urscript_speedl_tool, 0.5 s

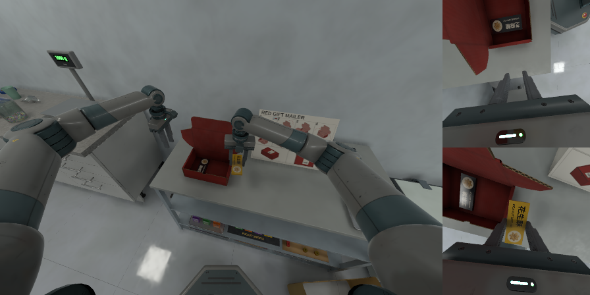R 80 583 467, 0 100 -1, 100 -1 -9, 52. L -275 535 564, 0 100 0, -26 0 -97, 36. Base. Head 0 45. Camera 717, 0 71 70, 100 0 0

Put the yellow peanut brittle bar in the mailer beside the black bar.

speedl(in_tool([0.051, -0.150, 0.058, 0.00, -0.01, 0.28]), a=5) # right
rq_move(158) # right
speedl(in_tool([-0.001, 0.000, 0.000, 0.00, 0.00, 0.00]), a=5) # left
rq_move(184) # left
set_base([0.000, 0.000, 0.000])
set_head([0.00, 0.00])
